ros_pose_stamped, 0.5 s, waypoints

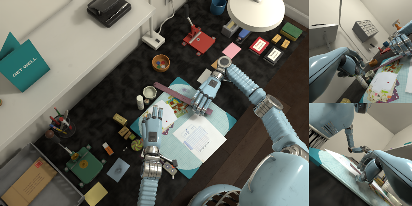R 483 -248 782, -7 55 -83, -14 82 55, 30, tips 18 67 123, 24 115 127, 6 114 127, -11 115 122, -28 118 107. L 589 -49 876, 32 -39 -86, -56 66 -50, 15, tips 16 -73 126, 26 -105 127, 7 -105 127, -10 -63 72, -21 -61 63. Camera 328 245 1958, 27 -29 -92, -75 -66 -1
right_pose: {position: {x: 0.4829, y: -0.2479, z: 0.7817}, orientation: {x: 0.079, y: -0.954, z: -0.290, w: 0.015}}
right_gripper: {position: 0.0305}
right_thumb: {thumb_x: 0.0177, thumb_y: 0.0674, thumb_z: 0.1227}
right_index: {index_x: 0.0244, index_y: 0.1148, index_z: 0.1273}
right_middle: {middle_x: 0.0064, middle_y: 0.1139, middle_z: 0.1272}
right_ring: {ring_x: -0.0112, ring_y: 0.1148, ring_z: 0.1219}
right_little: {little_x: -0.0280, little_y: 0.1176, little_z: 0.1066}
left_pose: {position: {x: 0.5886, y: -0.0493, z: 0.8763}, orientation: {x: -0.330, y: 0.907, z: -0.246, w: 0.089}}
left_gripper: {position: 0.0151}
left_thumb: {thumb_x: 0.0161, thumb_y: -0.0734, thumb_z: 0.1262}
left_index: {index_x: 0.0259, index_y: -0.1052, index_z: 0.1273}
left_middle: {middle_x: 0.0069, middle_y: -0.1048, middle_z: 0.1272}
left_ring: {ring_x: -0.0098, ring_y: -0.0628, ring_z: 0.0718}
left_little: {little_x: -0.0206, little_y: -0.0612, little_z: 0.0626}

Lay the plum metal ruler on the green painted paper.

right_pose: {position: {x: 0.4866, y: -0.2663, z: 0.7881}, orientation: {x: 0.079, y: -0.954, z: -0.289, w: 0.016}}
right_gripper: {position: 0.0353}
right_thumb: {thumb_x: 0.0173, thumb_y: 0.0620, thumb_z: 0.1249}
right_index: {index_x: 0.0242, index_y: 0.1154, index_z: 0.1269}
right_middle: {middle_x: 0.0063, middle_y: 0.1136, middle_z: 0.1264}
right_ring: {ring_x: -0.0112, ring_y: 0.1144, ring_z: 0.1217}
right_little: {little_x: -0.0279, little_y: 0.1178, little_z: 0.1065}
left_pose: {position: {x: 0.5889, y: -0.0492, z: 0.8764}, orientation: {x: -0.330, y: 0.907, z: -0.245, w: 0.089}}
left_thumb: {thumb_x: 0.0158, thumb_y: -0.0739, thumb_z: 0.1261}
left_middle: {middle_x: 0.0069, middle_y: -0.1046, middle_z: 0.1272}
left_ring: {ring_x: -0.0100, ring_y: -0.0629, ring_z: 0.0719}
left_little: {little_x: -0.0200, little_y: -0.0613, little_z: 0.0619}
